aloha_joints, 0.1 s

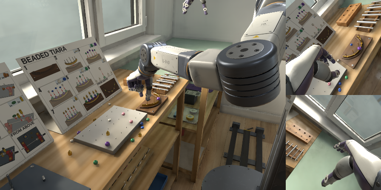R joints 117 78 -92 134 -99 83 -123, 431 -281 356, 0 0 -100, 100 0 0, 96, tips 15 -12 123, 21 106 124, 4 106 125, -13 107 122, -28 104 102. L joints 16 75 -33 120 69 -47 12, 452 291 103, -5 -10 -99, -88 47 0, 13, tips 15 -28 125, 15 -67 126, 6 -44 74, -10 -40 66, -21 -39 59. Torso joints 706. Base. Camera 113 969 475, 41 -80 -44, -89 -45 -1
[0.280, 1.307, -0.568, 2.094, 1.196, -0.812, 0.206, 0.13, 0.015, -0.028, 0.125, 0.015, -0.067, 0.126, 0.006, -0.044, 0.074, -0.010, -0.040, 0.066, -0.021, -0.039, 0.059, 2.051, 1.354, -1.602, 2.343, -1.731, 1.457, -2.143, 1.00, 0.015, -0.012, 0.123, 0.021, 0.106, 0.124, 0.004, 0.106, 0.125, -0.013, 0.107, 0.122, -0.028, 0.104, 0.102, 0.706, 0.000, 0.000, 0.000]

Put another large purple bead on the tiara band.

[0.213, 1.431, -0.547, 1.998, 1.355, -0.685, 0.089, 0.13, 0.015, -0.027, 0.125, 0.015, -0.067, 0.126, 0.006, -0.044, 0.074, -0.010, -0.040, 0.066, -0.021, -0.039, 0.059, 2.051, 1.352, -1.602, 2.343, -1.731, 1.458, -2.142, 1.00, 0.015, -0.012, 0.123, 0.021, 0.106, 0.124, 0.004, 0.106, 0.125, -0.013, 0.107, 0.122, -0.028, 0.104, 0.102, 0.706, 0.000, 0.000, 0.000]
